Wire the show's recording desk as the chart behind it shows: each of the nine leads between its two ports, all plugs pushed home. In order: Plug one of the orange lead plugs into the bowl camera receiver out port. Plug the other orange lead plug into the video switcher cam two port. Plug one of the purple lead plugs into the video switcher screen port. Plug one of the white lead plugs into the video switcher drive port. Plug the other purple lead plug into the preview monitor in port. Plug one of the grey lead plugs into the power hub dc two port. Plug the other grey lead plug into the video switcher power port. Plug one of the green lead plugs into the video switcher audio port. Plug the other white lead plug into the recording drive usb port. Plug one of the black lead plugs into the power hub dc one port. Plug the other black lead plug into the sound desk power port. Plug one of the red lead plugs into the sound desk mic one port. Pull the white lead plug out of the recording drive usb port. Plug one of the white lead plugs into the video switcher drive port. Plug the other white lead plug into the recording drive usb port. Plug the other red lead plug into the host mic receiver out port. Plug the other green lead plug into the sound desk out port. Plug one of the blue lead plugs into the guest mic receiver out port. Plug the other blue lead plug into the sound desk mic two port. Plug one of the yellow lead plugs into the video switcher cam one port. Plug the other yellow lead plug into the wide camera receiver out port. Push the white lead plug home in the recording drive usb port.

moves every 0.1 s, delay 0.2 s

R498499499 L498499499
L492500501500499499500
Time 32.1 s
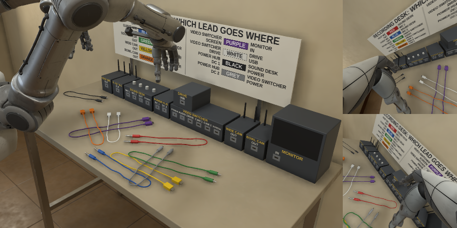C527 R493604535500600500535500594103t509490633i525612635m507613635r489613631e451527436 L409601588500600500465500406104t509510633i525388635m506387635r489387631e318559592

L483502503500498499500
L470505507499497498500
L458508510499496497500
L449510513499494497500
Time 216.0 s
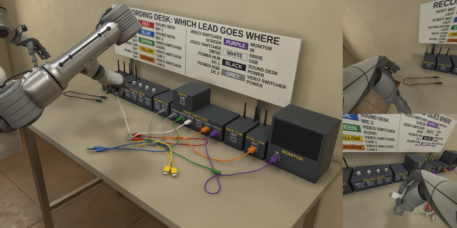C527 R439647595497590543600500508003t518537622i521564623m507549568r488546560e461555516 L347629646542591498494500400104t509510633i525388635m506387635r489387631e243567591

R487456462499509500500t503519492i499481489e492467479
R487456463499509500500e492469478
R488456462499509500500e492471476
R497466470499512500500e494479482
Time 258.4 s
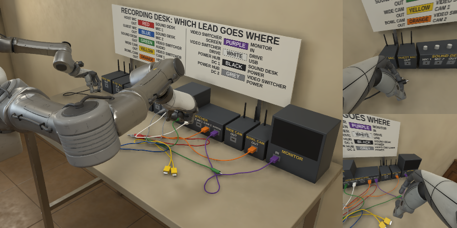C527 R507629495494591542599501512010t517532622i518569624m507547580r489543571e461578387 L409668648541590485470498405000t518461622i519438623m507452568r489453560e295604630

L510482474496481501500t501484493i503516491
L510482474496481501500t501482493i502517490
L509483474496481501500t501482492i503518489
L508484476496483501500t502481492
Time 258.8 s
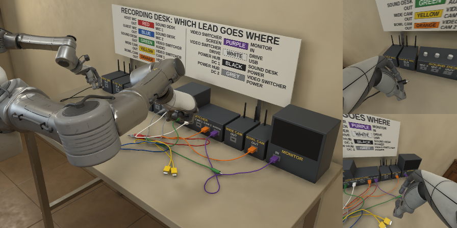C527 R508629495494591542599501512010t517532622i518569624m507547580r489543571e461578387 L413661638544589491496492400000t518461621i519439623m507452568r489453560e306602632

L508486480497485501500t502481492
L506490484498489501500t502481492i502519489
L504493488498492500500t502481492
L502495492498494500500t502483493i502516491
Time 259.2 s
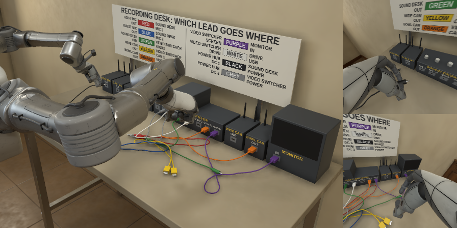C527 R508629495494591542599501512010t517532622i518569624m507547580r489543571e461578387 L417654630545589497519488403000t518461621i522439623m507452568r489453560e318601632

L501496495499496500500t501489496i502511495
L500497497t501492498i502508497
L500498498500499500500t501492497
Lt501492497
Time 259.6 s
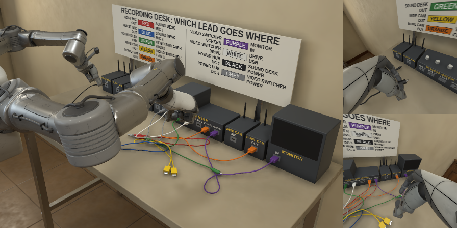C527 R508629495494591542599501512010t517532622i518569624m507547580r489543571e461578387 L418653627545589499527486405000t518461622i519439623m507452568r489453560e321600632

Lt501492497i501509495
hold
hold
B500498500
